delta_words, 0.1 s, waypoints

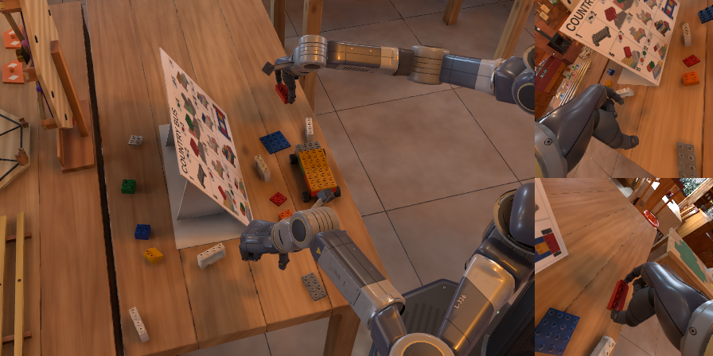R 46 1036 1173, 0 100 1, -38 -1 93, 38, tips 15 10 124, 16 82 125, 6 45 63, -10 42 56, -22 42 51. L -9 1017 637, 0 100 0, 84 0 -54, 48, tips 15 -3 124, 15 -90 125, 6 -43 74, -10 -40 66, -21 -39 59. Base. Camera 1129, 0 77 64, 100 0 0

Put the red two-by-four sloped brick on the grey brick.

R right 8 up 21 near 25 ccw 13 close 16t502527495i502474495m500500500r500500500l501500501 L right 0 tipaway 0 open 1t500501500i500500500m500500498r500499499l501500499 B500500500
